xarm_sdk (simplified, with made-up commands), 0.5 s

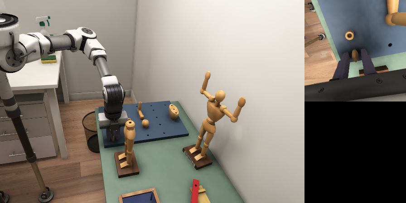R 587 -37 799, 0 0 -100, 99 16 0, 27. Base. Camera 600 -674 1457, 17 80 -58, 99 -13 11
arm.set_servo_cartesian([586.5, -36.7, 799.3, -179.9, 0.2, 99.3])
arm.set_gripper_position(205)
base.move(0.0, 0.0, 0.0)

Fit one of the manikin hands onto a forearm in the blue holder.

arm.set_servo_cartesian([586.5, -35.7, 792.9, -179.9, 0.3, 99.3])
arm.set_gripper_position(0)
